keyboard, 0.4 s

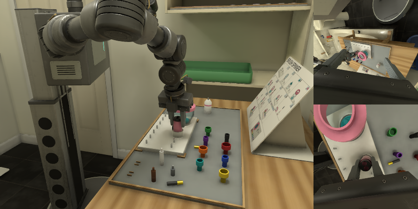R 69 364 795, 11 97 24, 90 0 -43, 30. L -47 109 1209, -7 80 -59, 53 53 66, 110. Base. Camera 440, -1 35 94, 100 2 0

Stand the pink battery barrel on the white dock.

R> a1 f6 x6
